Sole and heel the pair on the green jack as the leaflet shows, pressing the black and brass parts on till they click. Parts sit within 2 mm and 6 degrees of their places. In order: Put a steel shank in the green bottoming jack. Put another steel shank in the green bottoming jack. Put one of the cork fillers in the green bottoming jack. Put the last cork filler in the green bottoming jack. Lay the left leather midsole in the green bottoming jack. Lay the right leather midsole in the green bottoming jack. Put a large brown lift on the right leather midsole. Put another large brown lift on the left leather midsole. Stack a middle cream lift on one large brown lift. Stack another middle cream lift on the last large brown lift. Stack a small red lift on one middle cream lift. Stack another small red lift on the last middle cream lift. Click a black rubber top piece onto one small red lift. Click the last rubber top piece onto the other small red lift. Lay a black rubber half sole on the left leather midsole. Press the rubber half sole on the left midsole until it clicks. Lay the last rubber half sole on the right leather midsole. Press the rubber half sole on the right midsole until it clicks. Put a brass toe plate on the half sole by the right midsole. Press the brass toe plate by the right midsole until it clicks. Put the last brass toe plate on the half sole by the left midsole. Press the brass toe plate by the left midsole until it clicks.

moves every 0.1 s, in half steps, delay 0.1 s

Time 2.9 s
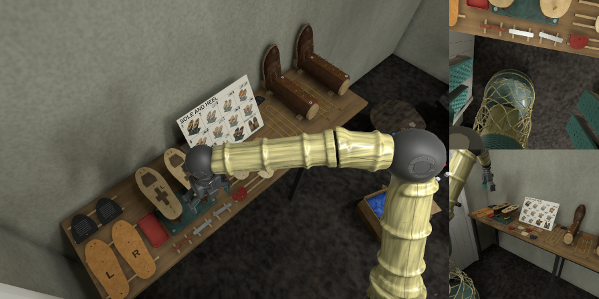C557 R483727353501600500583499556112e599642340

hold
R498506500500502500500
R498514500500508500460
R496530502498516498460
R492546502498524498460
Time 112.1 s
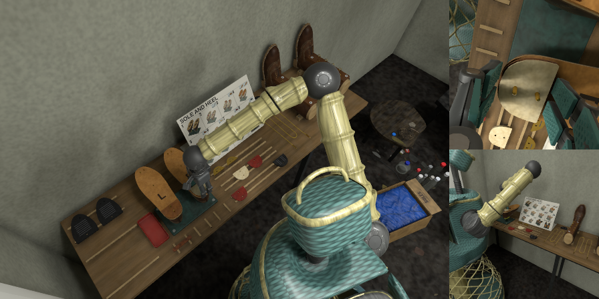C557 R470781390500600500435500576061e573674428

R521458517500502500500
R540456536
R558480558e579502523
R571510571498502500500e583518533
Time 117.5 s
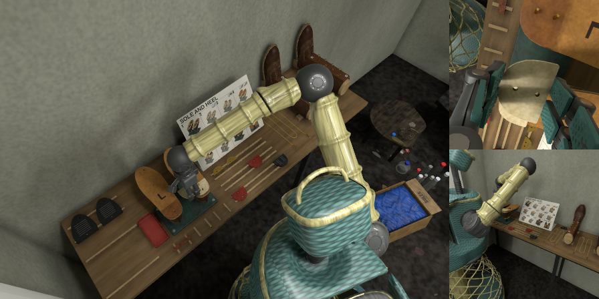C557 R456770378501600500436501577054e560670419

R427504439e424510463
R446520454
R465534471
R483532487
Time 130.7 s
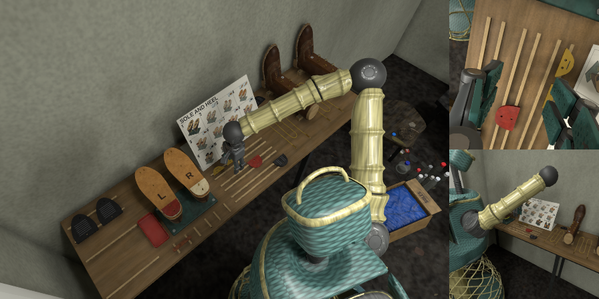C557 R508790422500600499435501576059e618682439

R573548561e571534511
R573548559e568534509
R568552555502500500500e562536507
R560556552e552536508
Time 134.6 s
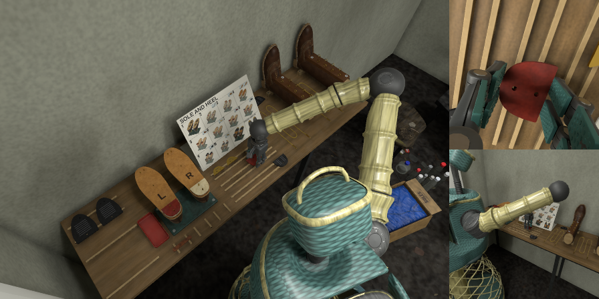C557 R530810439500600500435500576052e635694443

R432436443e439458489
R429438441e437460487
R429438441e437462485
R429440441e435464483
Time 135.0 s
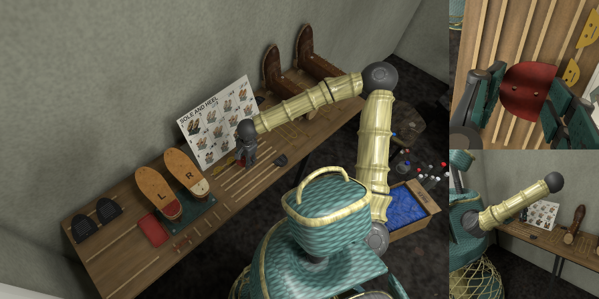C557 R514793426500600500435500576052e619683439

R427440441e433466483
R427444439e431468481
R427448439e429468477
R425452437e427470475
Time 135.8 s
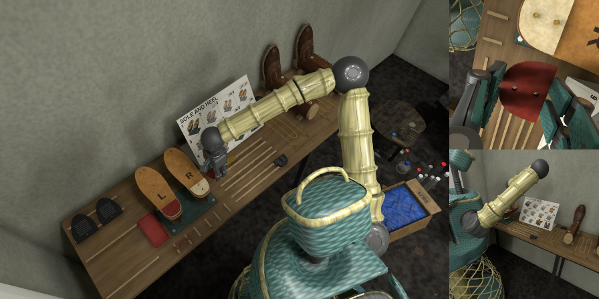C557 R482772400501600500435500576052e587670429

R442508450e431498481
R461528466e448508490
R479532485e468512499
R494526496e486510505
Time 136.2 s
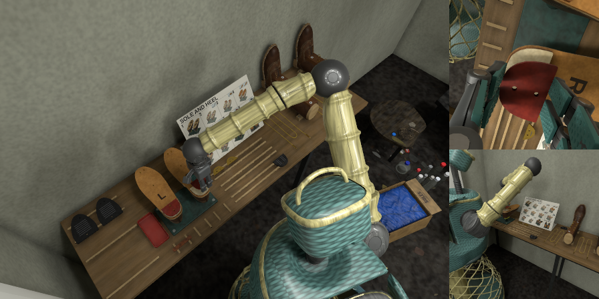C557 R470774390501600500435500576052e574670426

hold
R502504498
R500500500
hold
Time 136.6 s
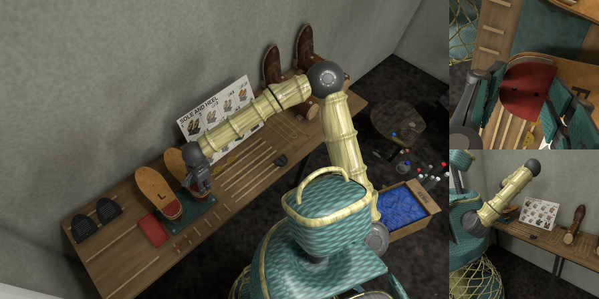C557 R470777390500600500435500576052e574671426

hold
hold
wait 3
R502504500
R502508500
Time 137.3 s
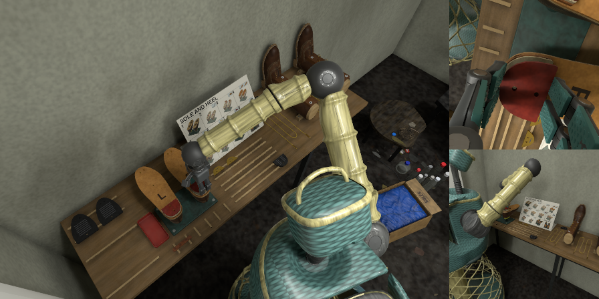C557 R470777390500600500435500576052e574671426

R500510500
R498512500
R500512500
R500512500
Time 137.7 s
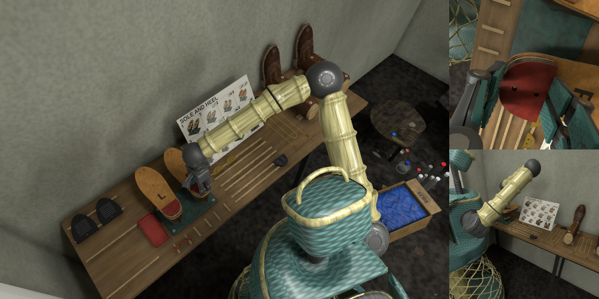C557 R470779390500600500435500576052e573672426

R500510500
R500508500
hold
hold
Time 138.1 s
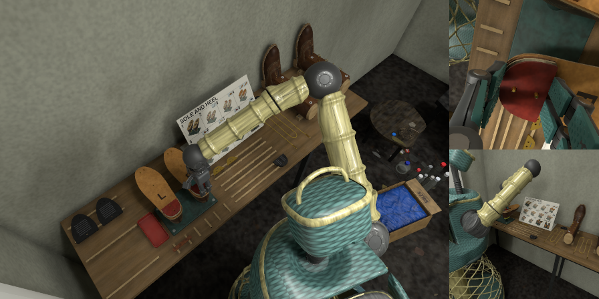C557 R470781390500600500435500576052e572672427

R500502498500500500510
R500500498500500500507
hold
hold
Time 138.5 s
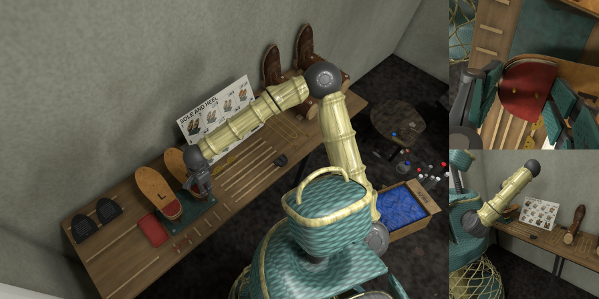C557 R470782390500600500435500576059e572672426

hold
hold
R500492500
R500478500
R510464508e526492503
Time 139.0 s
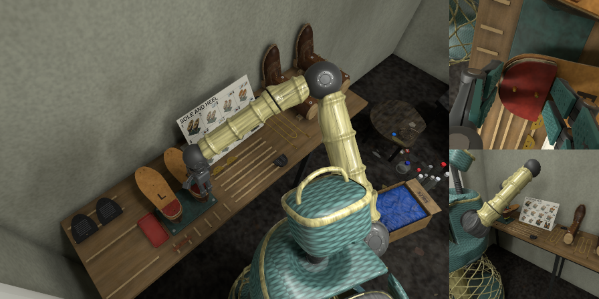C557 R470779390500600500435500576059e573671426

R529454523e550490508
R554466538e571492515
R576490551e585500520
R586514554e591510524
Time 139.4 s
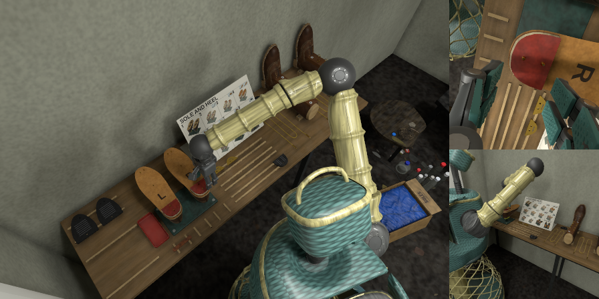C557 R481773398500600500435500576059e587670429

R588526554e591516524
R588530550e589518522
R590534548e589518518
R590536548e589522516
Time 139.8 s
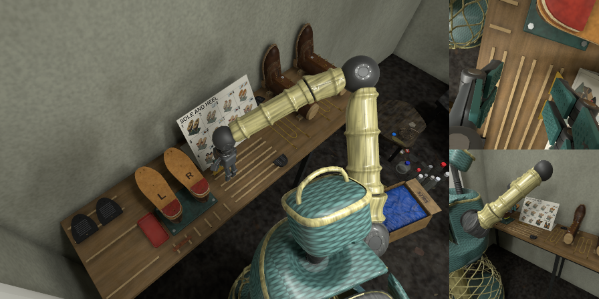C557 R500779409499600500435500576059e608674434

R588536548e589524512
R588536546e589526510
R588536546e588528506
R588536546e590530502
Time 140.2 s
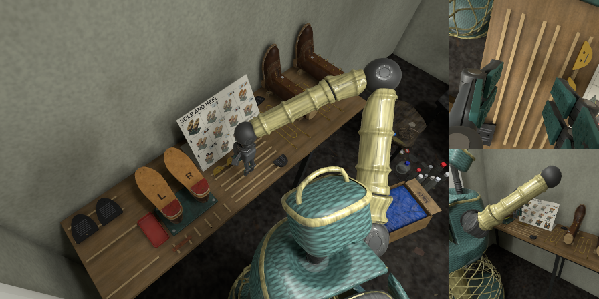C557 R520787419499600499435500576059e628680436

R588536546e590534500
R590536546e592536496
R588536548e592536492
R588538548e590538488
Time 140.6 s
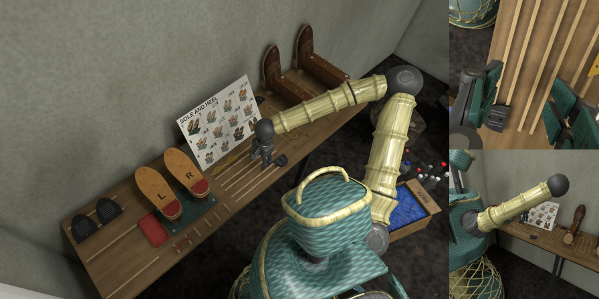C557 R537795428499600499435500576059e643686436

R588536548e589540484
R586538546502502498500e585542482
R582542545e575544483
R566548535
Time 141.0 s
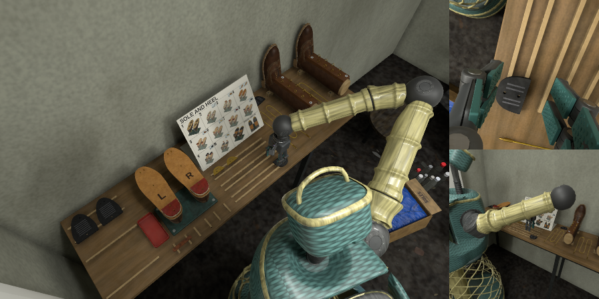C557 R558804439499600499435500576059e667698432

R541552524
R521546513
R506534506
R500518500
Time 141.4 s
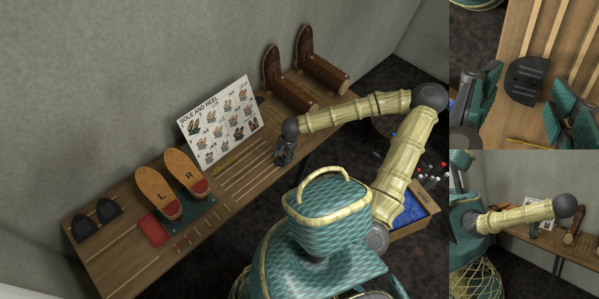C557 R564814442500600499435500576059e671703432

hold
hold
R500500500
hold
R498506500e502512504
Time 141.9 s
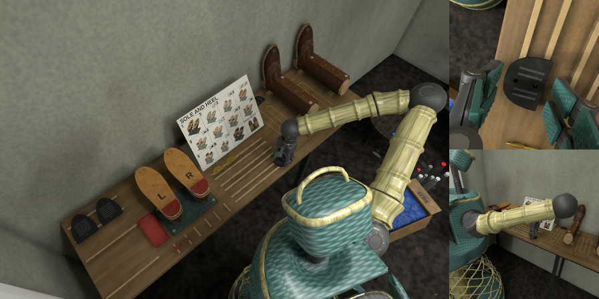C557 R564815442500600500435500576059e670703433

R498516498e498514506
R500524498
R500520500
R500512500
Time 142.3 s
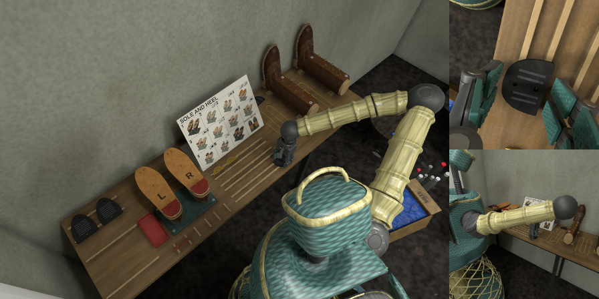C557 R564819442500600500435500576059e669705434

R498506500
hold
hold
R500500498500500500484
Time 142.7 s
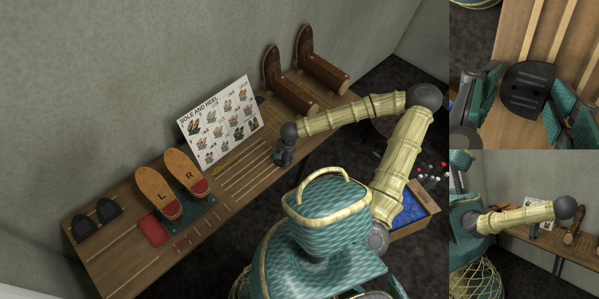C557 R564820442500600500435500576059e669705435

hold
hold
hold
hold
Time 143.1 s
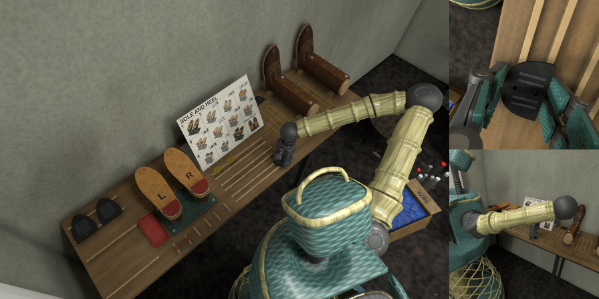C557 R564820442500600500435500576048e669705435

hold
R500486500
R496468498
R482446491
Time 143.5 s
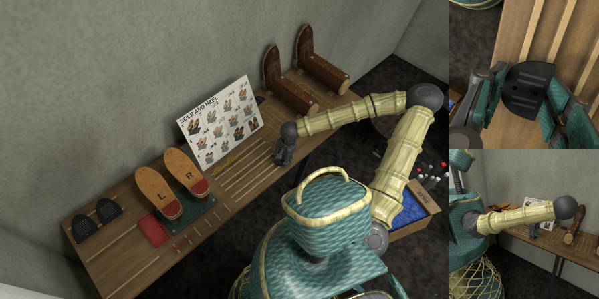C557 R564817442500600500435500576048e670704433

R465434479e484466495
R443434468e460462506
R424444457e435456515
R414452454e417452516
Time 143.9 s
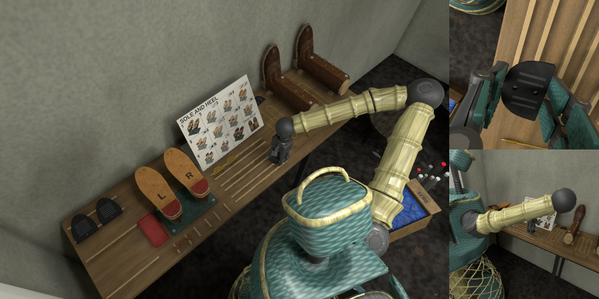C557 R553804436500600500435500576048e661695434

R412456452e412454514
R412456450e412458512
R410458450e410462510
R410460452e412464506
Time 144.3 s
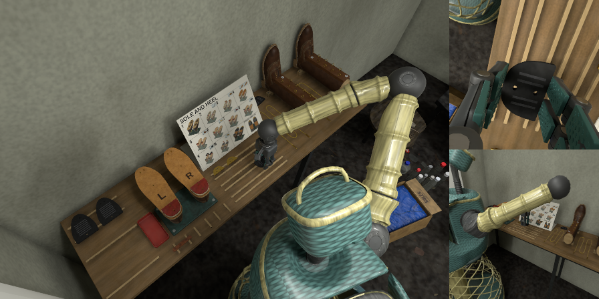C557 R536795427501600500436500576048e646687436

R410458452e412464500
R412458450e412466496
R412458450e414468494
R412458452e414470492
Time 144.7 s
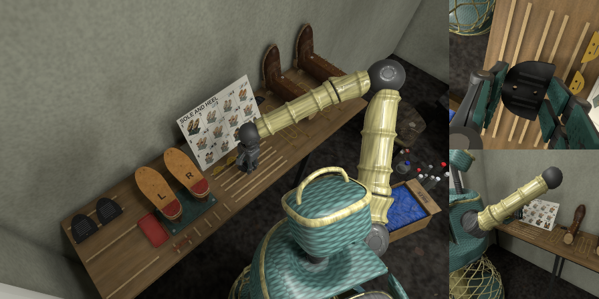C557 R515785415501600500436500576048e621678436

R412458452e415472488
R412458450e415474484
R412458450e417478483
R412462450
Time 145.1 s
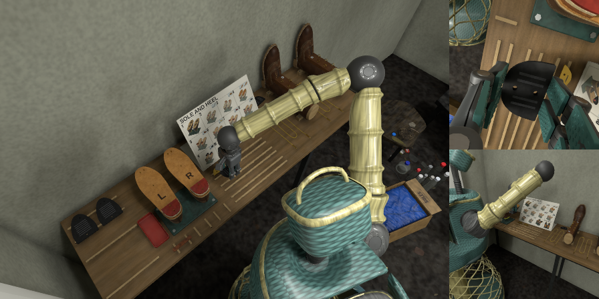C557 R496776405501600500436500577048e602672432

R412468450
R410474450e413488478
R416484452e417498481
R434508463498500502500
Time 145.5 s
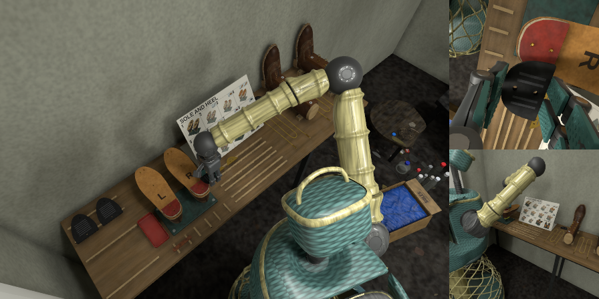C557 R477770394501600500436500576048e583669427

R455526476
R480530489
R494526496
hold
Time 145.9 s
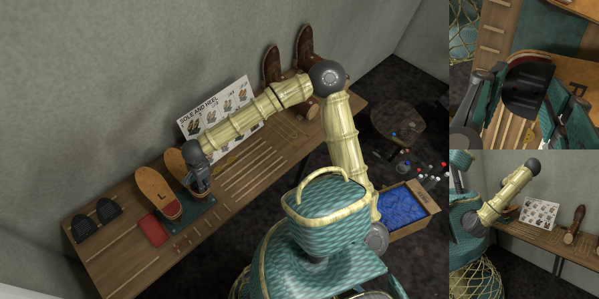C557 R470776391500600500436500577048e575671426

R500504500
R500500500
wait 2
R500504500
R500508500
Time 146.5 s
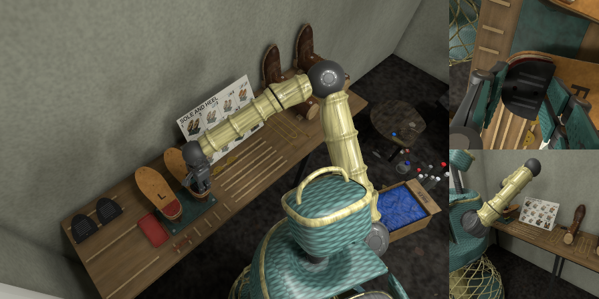C557 R470777391500600500436500576048e574671426

R500510498
R500510498
R500510500
R500510500
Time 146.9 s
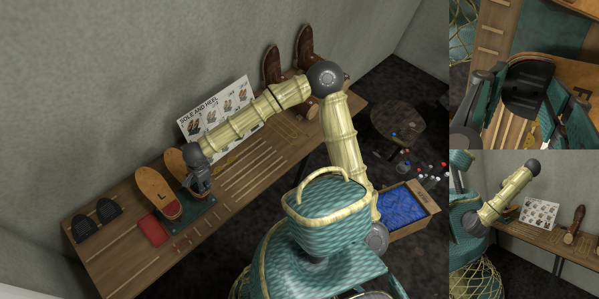C557 R470778391500600500436500577048e574671426

hold
hold
hold
R500502500
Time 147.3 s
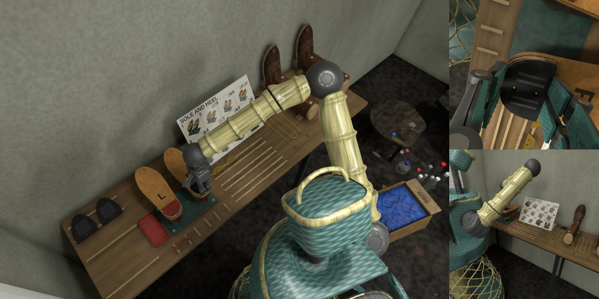C557 R470779391500600500436500577050e573671426

hold
R500512500
R500520500e494512508
R500528500500500500490e492516508
R500536500
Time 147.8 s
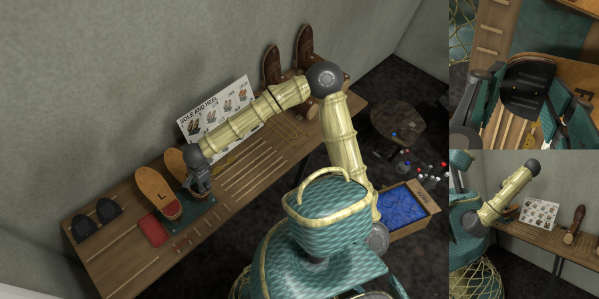C557 R470780391500600500436499576051e573672427

R500538500
R500534500
R500524500
R500512500
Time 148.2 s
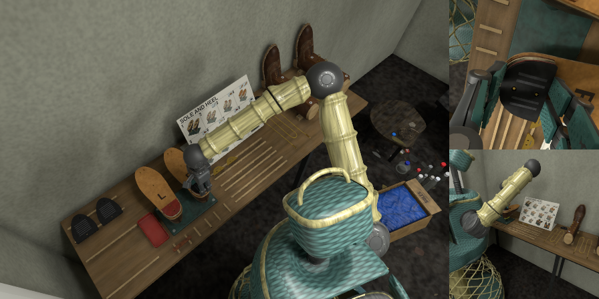C557 R470780390499600501435499576051e573672427

R500502500
R500494500
hold
R500492500
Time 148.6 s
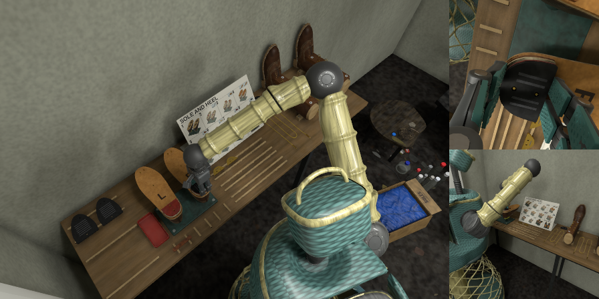C557 R470780390499600501435499576051e573671426

hold
hold
R500496500498500498510
R500500500498500498507
hold
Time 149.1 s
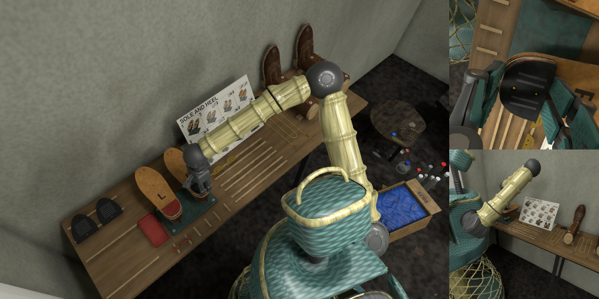C557 R470780391500600500435500576058e573672426

R500500500
R500486500500502500500
R502470502500506500500e512490497
R508458510500518500500e524482495
